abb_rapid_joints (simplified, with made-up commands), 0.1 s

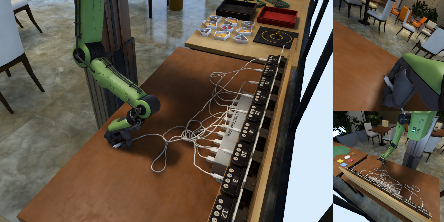R joints -6 17 80 -109 167, 236 -363 797, 3 -16 -99, -98 -22 1, 11, tips 17 28 106, 17 65 108, 7 44 74, -10 40 66. Torso joints 872. Base. Camera 737 -819 1536, -41 64 -65, 84 54 1
MoveAbsJ [-6.0,17.3,79.8,-108.5,166.9], v10, fine, tool0;
g_MoveTo 11.2;
Set_thumb [17.0,28.5,106.4];
Set_index [17.4,65.3,107.6];
Set_middle [6.7,43.9,73.8];
Set_ring [-9.8,40.0,66.1];
Set_torso [872.4];
Set_base [0.0,0.0,0.0];

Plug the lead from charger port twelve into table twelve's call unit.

g_MoveTo 7.0;
Set_thumb [17.0,30.7,106.3];
Set_index [18.4,60.3,107.6];
Set_middle [6.7,44.0,73.8];
Set_ring [-9.8,40.0,65.7];
